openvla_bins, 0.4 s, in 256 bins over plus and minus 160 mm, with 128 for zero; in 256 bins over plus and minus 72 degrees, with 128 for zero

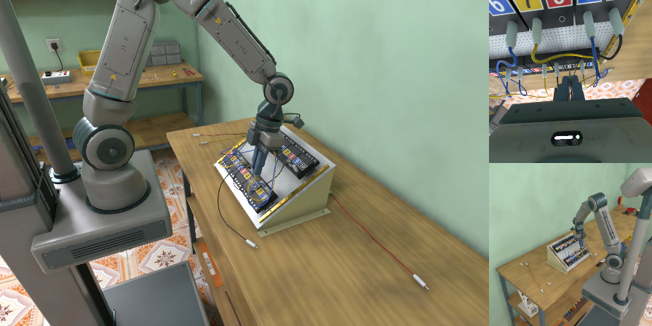R 33 16 767, -21 88 43, 41 48 -77, 7. Base. Camera 564, 1 -84 -55

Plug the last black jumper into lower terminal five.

130 131 131 128 128 128 0 128 128 128
